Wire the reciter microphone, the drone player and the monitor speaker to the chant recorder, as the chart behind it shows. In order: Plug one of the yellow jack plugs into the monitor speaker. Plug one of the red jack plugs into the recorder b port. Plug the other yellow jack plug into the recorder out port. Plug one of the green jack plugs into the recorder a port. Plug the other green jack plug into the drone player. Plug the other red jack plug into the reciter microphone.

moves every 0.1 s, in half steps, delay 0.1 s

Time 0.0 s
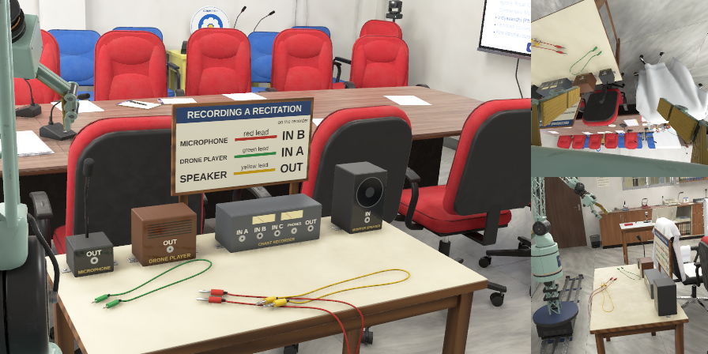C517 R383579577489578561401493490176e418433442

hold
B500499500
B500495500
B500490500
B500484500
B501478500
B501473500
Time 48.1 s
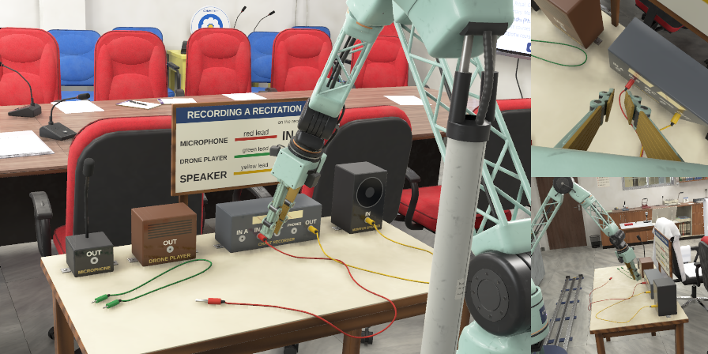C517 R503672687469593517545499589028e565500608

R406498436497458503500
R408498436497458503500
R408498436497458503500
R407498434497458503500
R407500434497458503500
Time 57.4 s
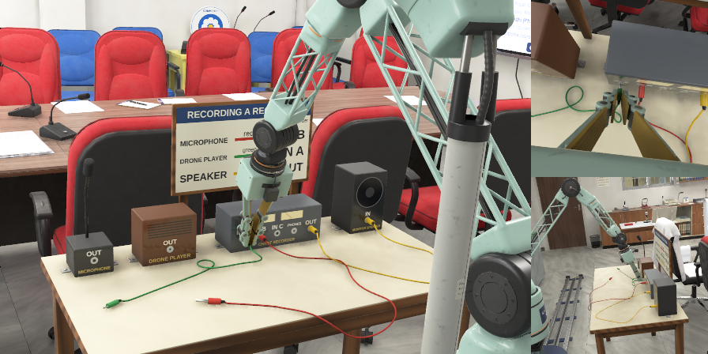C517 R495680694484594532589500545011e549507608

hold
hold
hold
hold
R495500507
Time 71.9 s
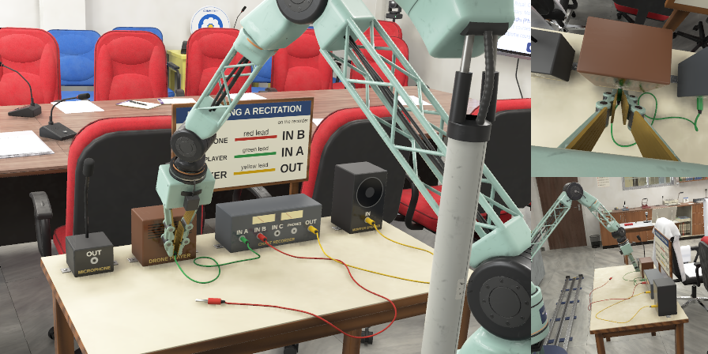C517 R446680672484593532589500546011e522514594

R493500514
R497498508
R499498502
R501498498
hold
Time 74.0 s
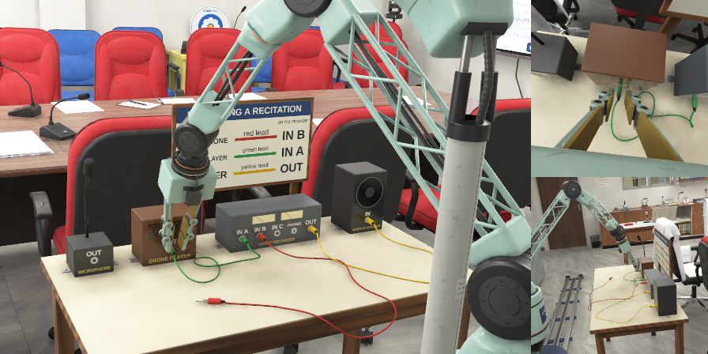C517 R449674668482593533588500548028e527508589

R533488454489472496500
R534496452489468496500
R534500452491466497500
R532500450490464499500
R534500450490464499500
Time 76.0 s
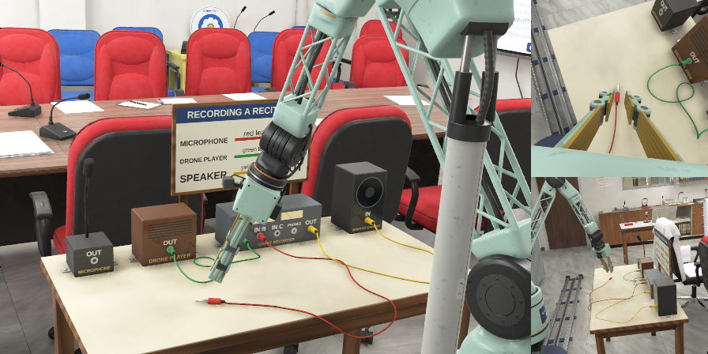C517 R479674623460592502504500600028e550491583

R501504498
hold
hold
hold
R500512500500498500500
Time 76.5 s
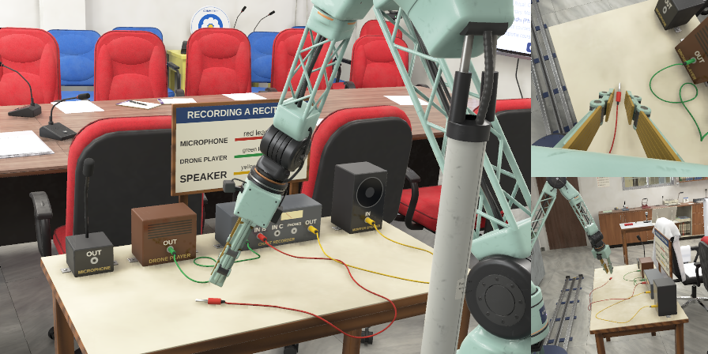C517 R480675623460592501503500600028e550492583

R500528500
R502546501500496500500
R502554501
R501548503500498500500
R500536500
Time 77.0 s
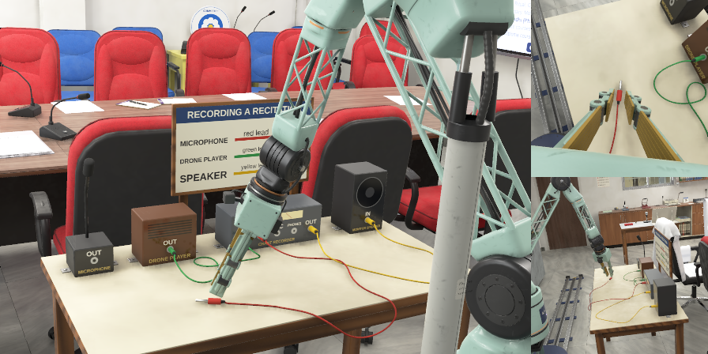C517 R480684623460592500501500600028e544498590

R502520501
R500512500
hold
hold
hold
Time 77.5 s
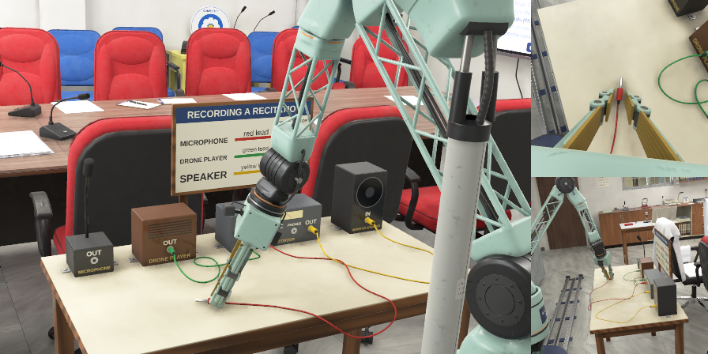C517 R480688623460592500501500600028e542500592

R500500500500500500472
hold
hold
hold
hold
hold
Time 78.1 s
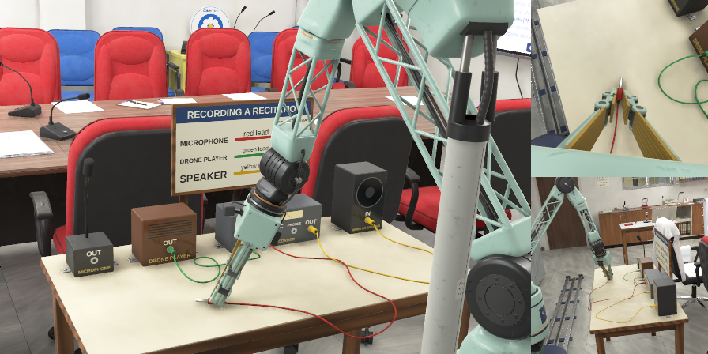C517 R480688623460592500501500600014e542500592

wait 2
R499490502
R497478501
R487464502496504499500
R474460502492510497500
R461468503491514495500
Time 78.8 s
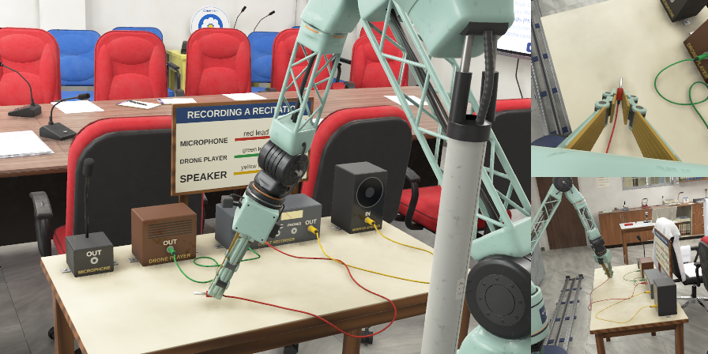C517 R477682623461592499504503600014e544497588

R451478506491518497500
R446488509489520496500
R442492507489522496500
R440494507491524495500
R438496508493524495500
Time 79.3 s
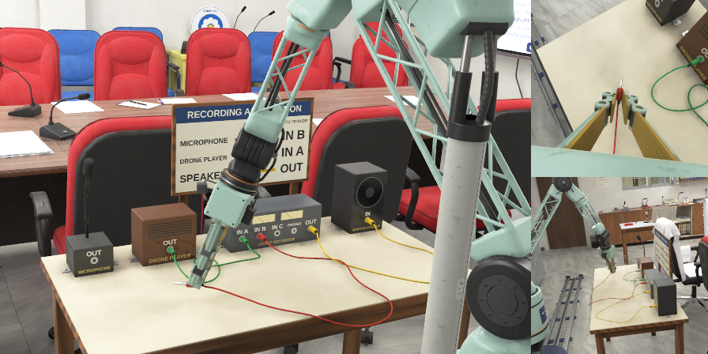C517 R462679625467594497525511596014e538499586

R438496508496524494500
R438496508498526495500
R438494508500526494500
R438496508502526494500
R438496508502528494500
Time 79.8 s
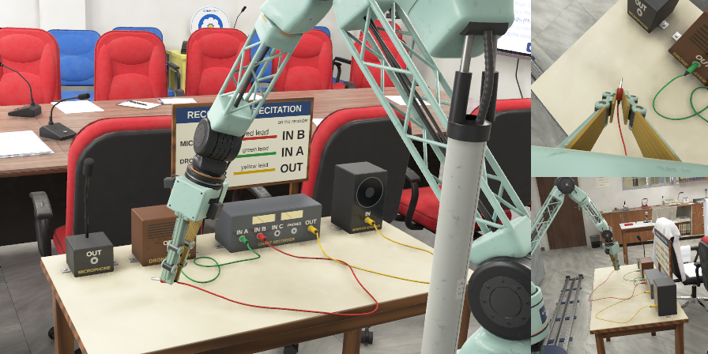C517 R446678628473596502546511588014e529503582

R438498508504528495500
R439496506508528496500
R438498508510530497500
R438496508511530500500
R440496509513530500500
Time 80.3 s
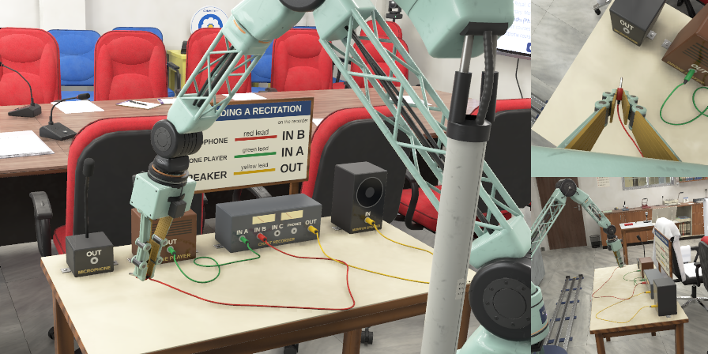C517 R432677630479597512566505575014e518508577

R440498507514530503500
R440498509515532505500
R437496510514532507500
R439498511516532508500
R443504516514526507500
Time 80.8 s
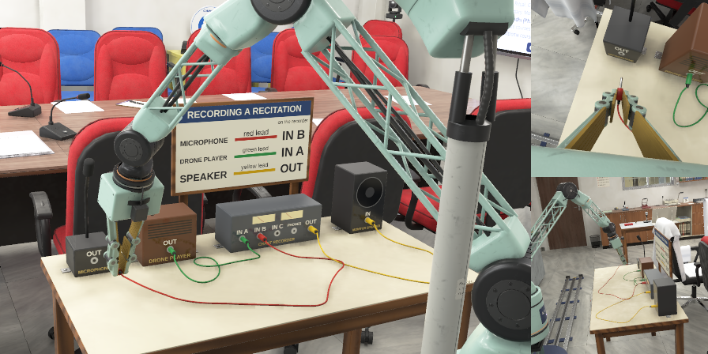C517 R415676632482594529585501552014e508514571

R452510523514520507500
R466518526509512505500
R478520526
R488514521
R495508513
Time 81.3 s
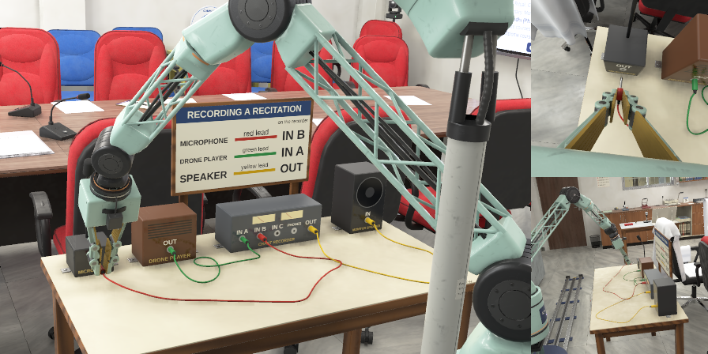C517 R407680638482592534589500546014e501521572

hold
hold
hold
R498502506
R494502513
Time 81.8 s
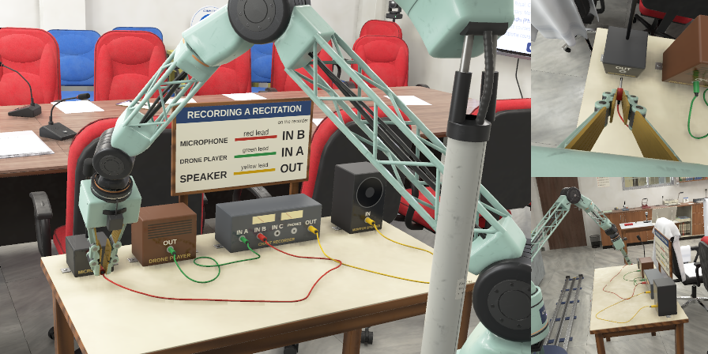C517 R407680639482592535589500546014e501522572

R492502516
R492500518
R492498516502500501500
R494500513
R495500509
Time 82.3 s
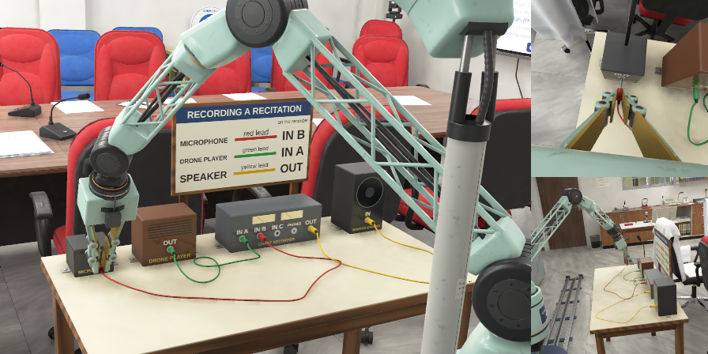C517 R405680643482592535589500546014e500524575

R495500507
hold
R499500502
hold
hold
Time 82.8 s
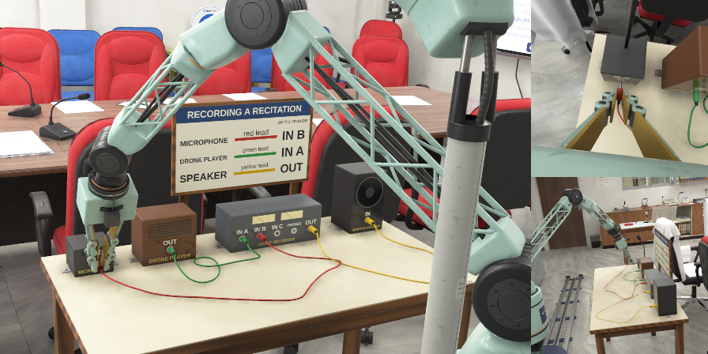C517 R405680644482592535589500546014e499524575

R495500509
R492500516
R488500523
R486498527
R486498527
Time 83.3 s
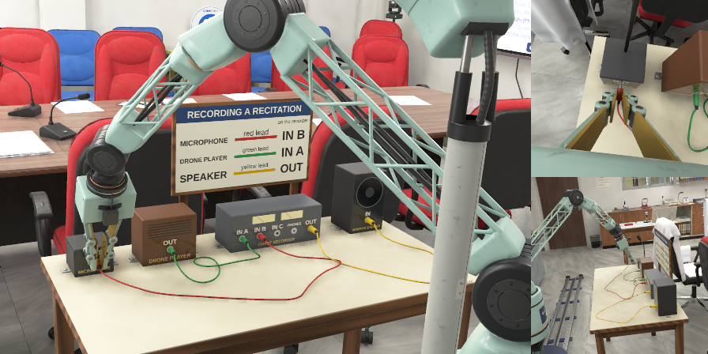C517 R403680647483592534589500546014e498526577

R486498529
hold
hold
R498500506
R500500500
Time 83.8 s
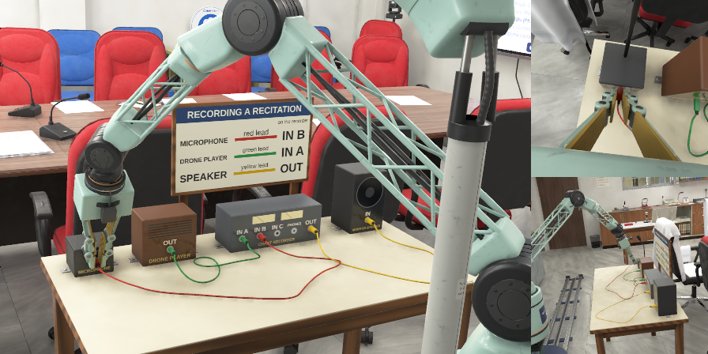C517 R402680649482592535589500546014e498527578

hold
hold
R500500506
R497500509500500500514
R497500508
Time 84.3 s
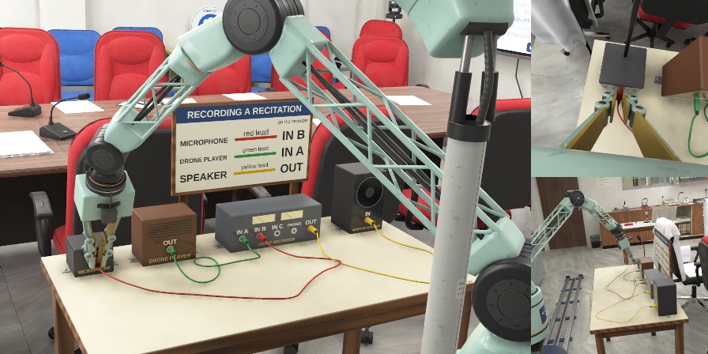C517 R402680649482592534589500546014e498527578

R499500504
hold
R503500499
hold
hold
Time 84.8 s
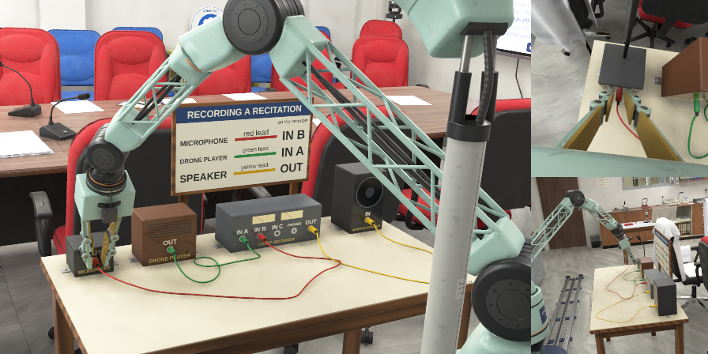C517 R402680650481592535589501546028e498527578

hold
hold
R501492496
R505484491
R512466479
R517452468500502500540
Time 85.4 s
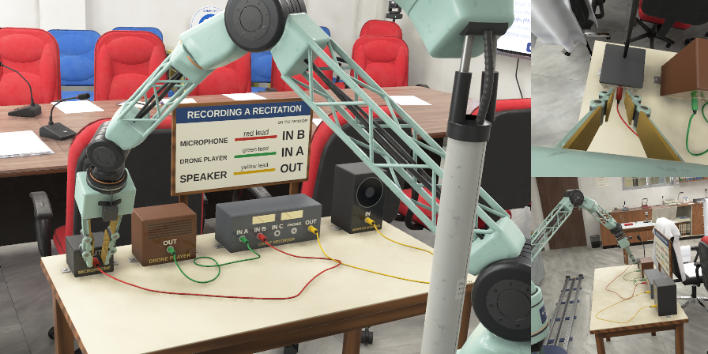C517 R404676647481592535589501546028e500524576

R525434454501502498540
R528428444501500498540
R534424433499500497540
R535422430499500497537
R532432437
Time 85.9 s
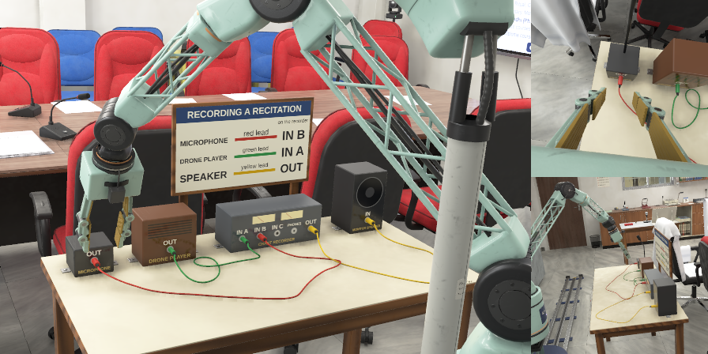C517 R411659633481591536589501546083e511508564

R527444448
R517466470
R508484484
hold
R501500498
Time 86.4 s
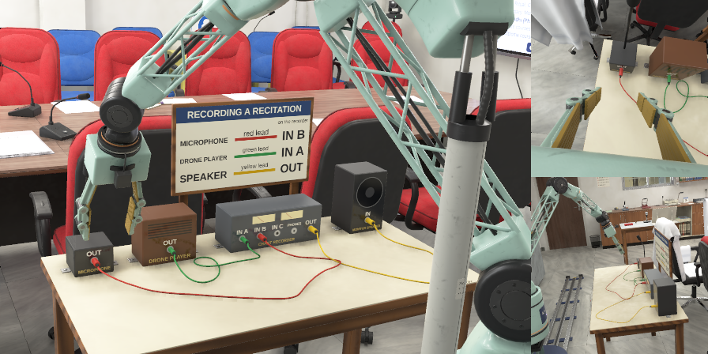C517 R415650625482592536589500546091e517502559

hold
hold
hold
hold
hold
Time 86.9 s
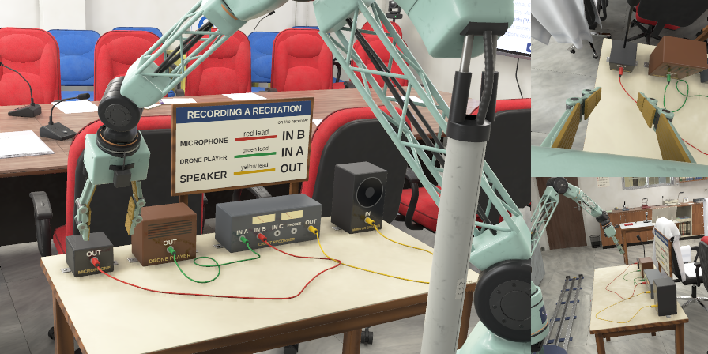C517 R415650625482592535589500546091e517502559

hold
hold
hold
hold
hold
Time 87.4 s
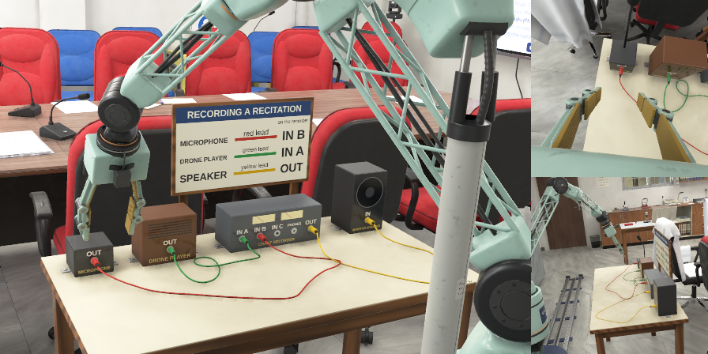C517 R415650625482592535589500546091e517502559

done
